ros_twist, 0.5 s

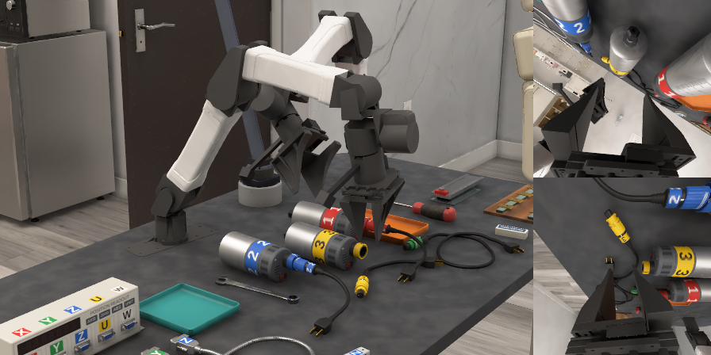R 482 -180 98, 6 23 -97, -96 -25 -11, 33. L 274 -128 116, 80 -16 -57, -9 91 -39, 75. Camera 1443 -1304 661, -70 65 -30, 68 74 -1

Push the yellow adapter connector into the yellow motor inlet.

right_twist: {linear: {x: 0.040, y: -0.078, z: -0.121}, angular: {x: 0.12, y: 0.22, z: 0.43}}
right_gripper: {position: 0.033}
left_twist: {linear: {x: 0.047, y: -0.033, z: -0.054}, angular: {x: 0.00, y: -0.02, z: -0.06}}
left_gripper: {position: 0.075}
